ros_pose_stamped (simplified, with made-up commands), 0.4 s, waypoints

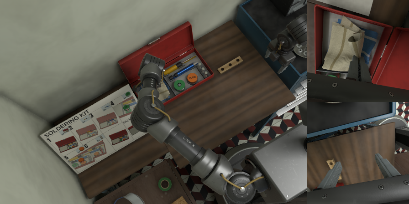R 420 -203 153, 0 7 -100, -100 -1 0, 80. L 657 295 77, 12 -1 -99, 99 2 12, 3. Base. Camera 76 415 1428, 35 -6 -94, -49 -86 -13
right_pose: {position: {x: 0.4202, y: -0.2030, z: 0.1529}, orientation: {x: -0.710, y: 0.703, z: 0.025, w: 0.027}}
right_gripper: {position: 0.0803}
left_pose: {position: {x: 0.6570, y: 0.2953, z: 0.0772}, orientation: {x: 0.700, y: 0.711, z: 0.041, w: 0.045}}
left_gripper: {position: 0.0031}
base: {forward: 0.0000, left: 0.0000, turn_left: 0.000}

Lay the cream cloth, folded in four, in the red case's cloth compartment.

right_pose: {position: {x: 0.4202, y: -0.2028, z: 0.1527}, orientation: {x: -0.710, y: 0.703, z: 0.025, w: 0.027}}
left_pose: {position: {x: 0.6801, y: 0.2947, z: 0.0468}, orientation: {x: 0.698, y: 0.709, z: 0.067, w: 0.067}}
left_gripper: {position: 0.0000}
